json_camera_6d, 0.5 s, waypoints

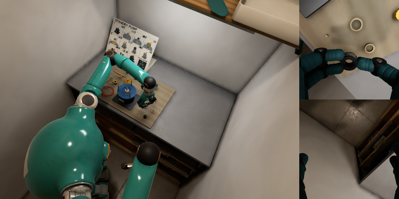R -28 298 752, -11 57 82, -16 -82 55, 126, tips 0 -75 146, 12 74 147, -12 74 147. L -21 38 1243, -10 57 82, 90 -29 31, 16, tips 0 18 129, 12 -14 130, -12 -15 131. Base. Camera 1145, 11 -57 -82
{"right": {"position": [-0.028, 0.298, 0.752], "rotation": [-0.982, 0.071, -0.176, -0.158, -0.821, 0.548], "gripper": 0.126, "thumb": [0.000, -0.075, 0.146], "index": [0.012, 0.074, 0.147], "middle": [-0.012, 0.074, 0.147]}, "left": {"position": [-0.021, 0.038, 1.243], "rotation": [-0.416, -0.770, 0.484, 0.904, -0.294, 0.309], "gripper": 0.016, "thumb": [0.000, 0.018, 0.129], "index": [0.012, -0.014, 0.130], "middle": [-0.012, -0.015, 0.131]}, "base": [0.000, 0.000, 0.000]}

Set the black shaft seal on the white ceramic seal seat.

{"right": {"position": [-0.028, 0.298, 0.752], "rotation": [-0.982, 0.071, -0.176, -0.158, -0.821, 0.548], "gripper": 0.126, "thumb": [0.000, -0.075, 0.146], "index": [0.012, 0.074, 0.147], "middle": [-0.012, 0.074, 0.147]}, "left": {"position": [-0.093, -0.066, 1.205], "rotation": [0.225, -0.786, 0.576, 0.969, 0.242, -0.048], "gripper": 0.001, "thumb": [0.000, 0.013, 0.127], "index": [0.012, -0.010, 0.128], "middle": [-0.012, -0.009, 0.128]}, "base": [0.000, 0.000, 0.000]}
